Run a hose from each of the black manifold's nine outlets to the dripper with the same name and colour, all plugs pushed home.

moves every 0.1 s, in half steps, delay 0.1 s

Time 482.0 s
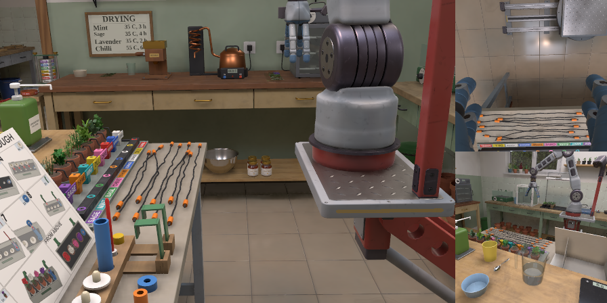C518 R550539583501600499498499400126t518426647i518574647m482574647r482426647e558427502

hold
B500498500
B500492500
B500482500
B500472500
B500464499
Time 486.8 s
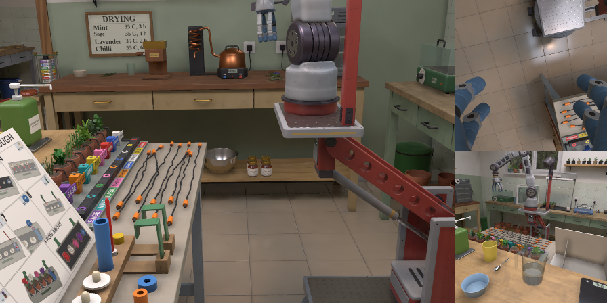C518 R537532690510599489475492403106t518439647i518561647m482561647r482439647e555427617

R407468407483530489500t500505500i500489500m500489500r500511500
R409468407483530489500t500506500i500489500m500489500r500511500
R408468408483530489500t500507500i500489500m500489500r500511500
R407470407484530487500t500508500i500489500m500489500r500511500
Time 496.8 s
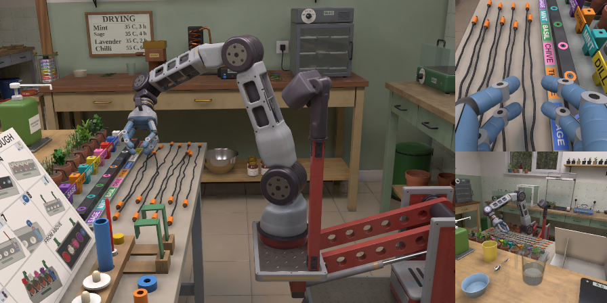C518 R430609597498564423400500502024t518480647i518520647m482520647r482480647e512538606

R514518627503500499500
R511518619
R507516597
R505514571
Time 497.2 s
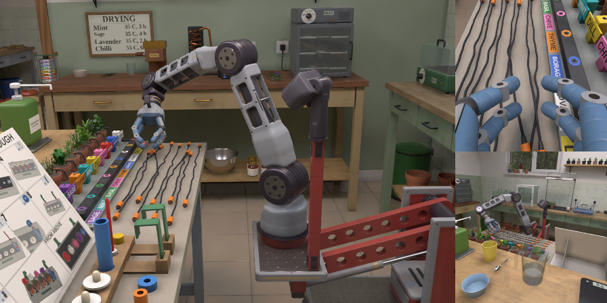C518 R432612622498564423400500502024t518480647i518520647m482520647r482480647e507542617

R503508538
hold
R500500500
hold
hold
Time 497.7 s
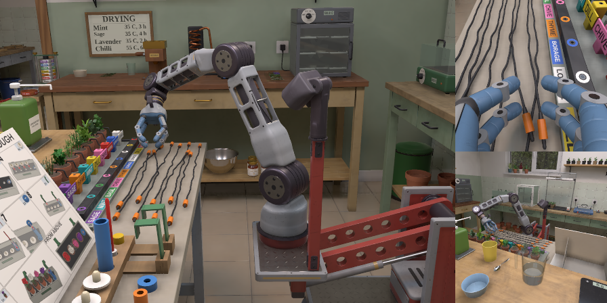C518 R433614629499564424400500502024t518480647i518520647m482520647r482480647e505544622

hold
hold
R499500497
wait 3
R504498502511494506500
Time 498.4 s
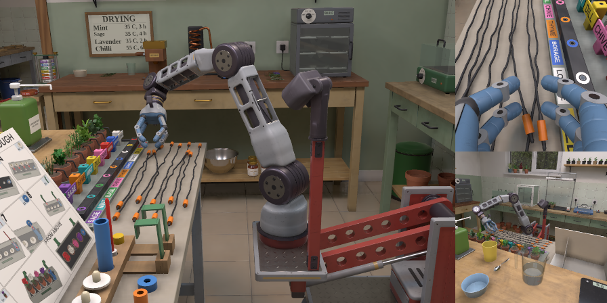C518 R433614628499564424400500502024t518480647i518520647m482520647r482480647e505544622

R508496502523484512500
R512492504534470521500
R515494506540458523500
R518492509540448523500
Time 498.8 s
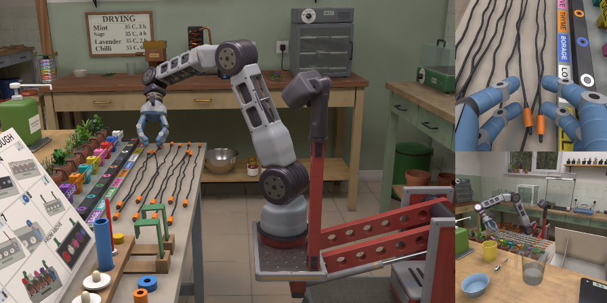C518 R434613630502576435401491487024t518480647i518520647m482520647r482480647e507542618

R518494512535442519500
R517494516530438511500
R517494516525434504500
R516492517521432500500
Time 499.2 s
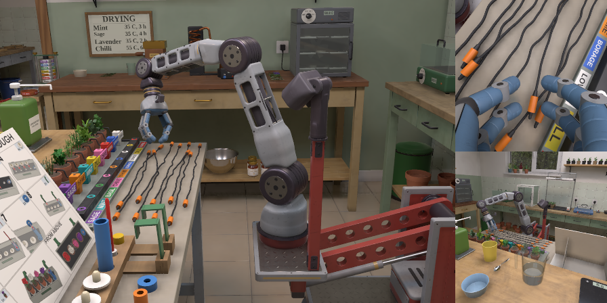C518 R438612633514590458417487446024t518480647i518520647m482520647r482480647e510539612

R513492518520432497500
R515494519518432496500
R515494519519432494500
R515494519519432494500
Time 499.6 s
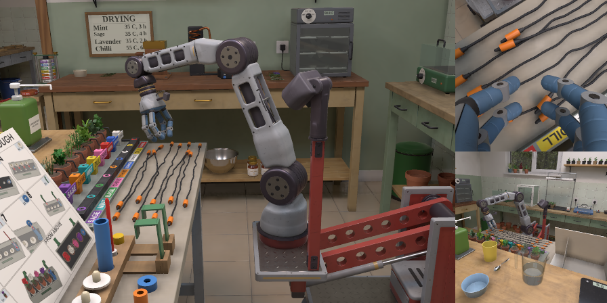C518 R442611637530593480451497413024t518480647i518520647m482520647r482480647e508540609

R515494519519430494500
R515496519518430496500
R514496521518432496500
R514496521519432494500
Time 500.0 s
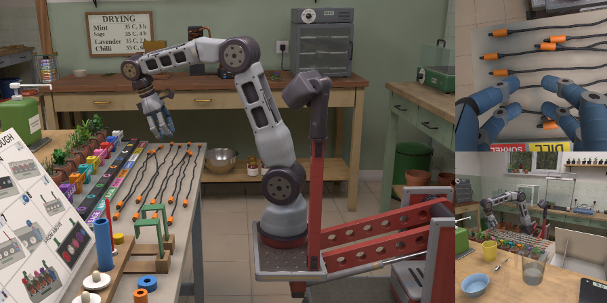C518 R445610642536593509497510401024t518480647i518520647m482520647r482480647e510538605

R514496521519432494500
R512496520518432496500
R512496520518432496500
R514498521518430496500
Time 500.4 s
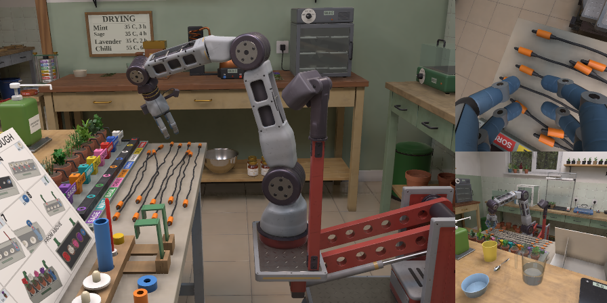C518 R447609647528589535543521412024t518480647i518520647m482520647r482480647e518536600

R512500520519430494500
R510500519518434487500
R509502518520436479500
R507504517521438473500
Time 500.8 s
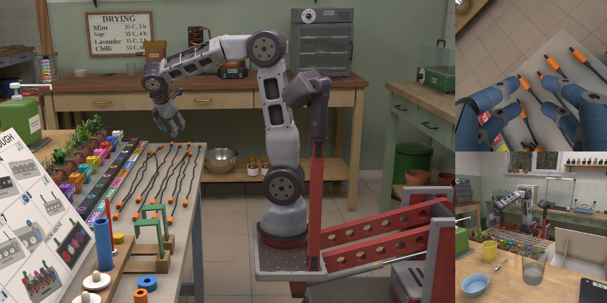C518 R449609652512582556580526445024t518480647i518520647m482520647r482480647e530533595

R503508515521442468500
R502514510522448467500
R500516504523454469500
R499514502520464475500
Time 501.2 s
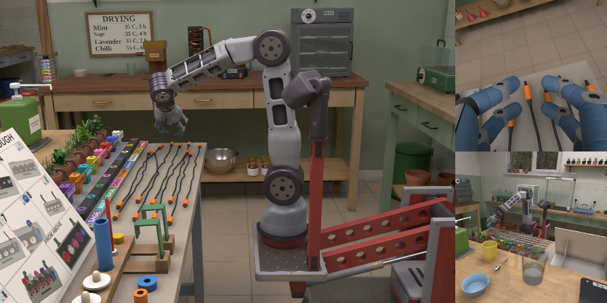C518 R450610655504571570598511484024t518480647i518520647m482520647r482480647e534532594

R496512500515476481500
R498506499508488489500
hold
hold
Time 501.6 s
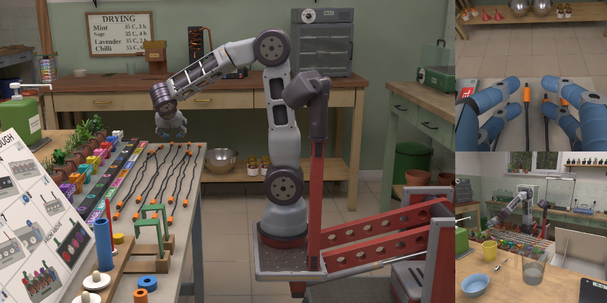C518 R449612655500564577600500500024t518480647i518520647m482520647r482480647e534532593

hold
R497508505t500502500i500498500m500498500r500502500
R492514511t500505500i500495500m500495500r500505500
R491518513t500505500
R492516511t500505500i500495500m500495500r500505500
